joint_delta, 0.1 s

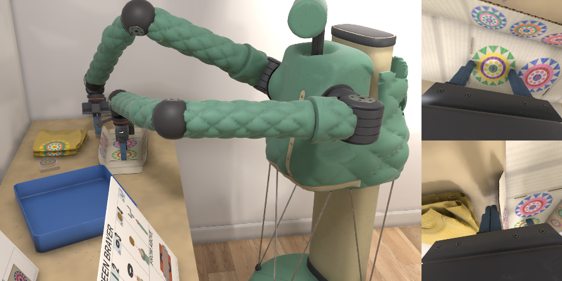R joints 120 2 129 101 69 68 21, 666 -615 37, 10 33 -94, -95 30 0, 0. L joints 94 -15 -102 78 -83 78 -106, 613 -423 14, 0 0 -100, -31 -95 0, 77. Torso joints 506. Base. Camera 1041 1260 825, -39 -82 -41, -90 43 0

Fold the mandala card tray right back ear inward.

R505525483510494497470505 L497500496500497496503500 B500500501
